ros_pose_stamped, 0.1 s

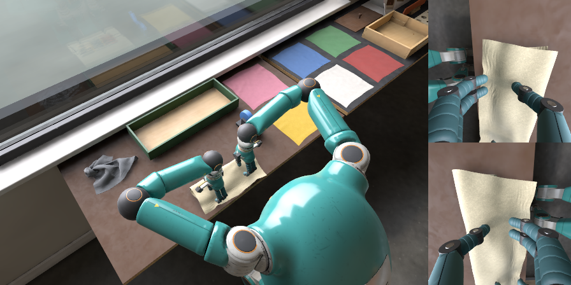R 400 -65 51, 0 0 -100, -100 -1 0, 32, tips 0 -25 146, 12 24 147, -12 23 147. L 382 103 46, -1 -1 -100, 100 0 -1, 40, tips 0 29 146, 12 -28 147, -12 -28 147. Base. Camera -69 425 1119, 49 -35 -80, -61 -79 -2
right_pose: {position: {x: 0.3995, y: -0.0645, z: 0.0509}, orientation: {x: 0.711, y: -0.703, z: -0.001, w: 0.001}}
right_gripper: {position: 0.0318}
right_thumb: {thumb_x: 0.0000, thumb_y: -0.0253, thumb_z: 0.1457}
right_index: {index_x: 0.0115, index_y: 0.0236, index_z: 0.1465}
right_middle: {middle_x: -0.0115, middle_y: 0.0235, middle_z: 0.1466}
left_pose: {position: {x: 0.3818, y: 0.1031, z: 0.0457}, orientation: {x: -0.706, y: -0.708, z: 0.008, w: 0.000}}
left_gripper: {position: 0.0402}
left_thumb: {thumb_x: 0.0000, thumb_y: 0.0293, thumb_z: 0.1457}
left_index: {index_x: 0.0115, index_y: -0.0281, index_z: 0.1466}
left_middle: {middle_x: -0.0115, middle_y: -0.0279, middle_z: 0.1467}
base: {forward: 0.0000, left: 0.0000, turn_left: 0.000}

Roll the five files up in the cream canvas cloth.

right_pose: {position: {x: 0.3995, y: -0.0645, z: 0.0489}, orientation: {x: 0.711, y: -0.703, z: -0.001, w: 0.001}}
right_gripper: {position: 0.0314}
right_thumb: {thumb_x: 0.0000, thumb_y: -0.0254, thumb_z: 0.1459}
right_index: {index_x: 0.0115, index_y: 0.0233, index_z: 0.1466}
right_middle: {middle_x: -0.0115, middle_y: 0.0232, middle_z: 0.1466}
left_pose: {position: {x: 0.3818, y: 0.1031, z: 0.0437}, orientation: {x: -0.706, y: -0.708, z: 0.008, w: 0.000}}
left_gripper: {position: 0.0405}
left_thumb: {thumb_x: 0.0000, thumb_y: 0.0294, thumb_z: 0.1456}
left_index: {index_x: 0.0115, index_y: -0.0284, index_z: 0.1465}
left_middle: {middle_x: -0.0115, middle_y: -0.0283, middle_z: 0.1467}
